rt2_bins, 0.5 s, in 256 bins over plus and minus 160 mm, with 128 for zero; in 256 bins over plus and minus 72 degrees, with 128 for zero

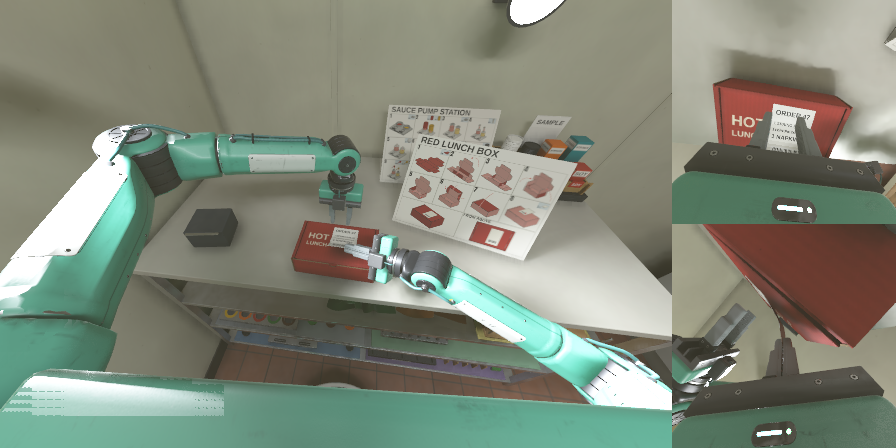R 494 -14 111, 46 84 -28, -63 8 -78, 0. L 592 14 121, -1 0 -100, -12 -99 0, 35. Base. Head 3 47. Camera 135 3 600, 67 4 -74, 5 -100 0

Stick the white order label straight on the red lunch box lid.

0 128 128 127 128 130 128 255 121 118 99 128 128 128 175 128 128 128 128 128
